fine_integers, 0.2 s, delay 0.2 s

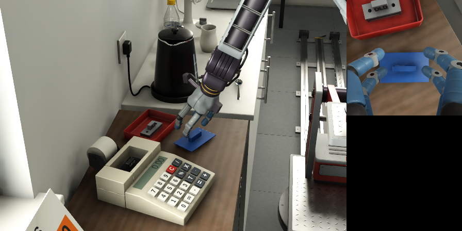R 380 -520 56, -22 -37 -90, -87 50 1, 64, tips 18 -40 147, 18 40 147, -18 40 147, -18 -40 146. Camera 1798 -296 943, -84 -17 -51, -18 98 -2
37962,-52002,5582,13753,-23661,3040,6358,1842,-3991,14666,1842,3967,14680,-1842,3965,14659,-1842,-3967,14638

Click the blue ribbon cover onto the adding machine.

37965,-51991,3380,13742,-23670,3030,6035,1842,-3891,14666,1842,3767,14680,-1842,3764,14659,-1842,-3767,14638
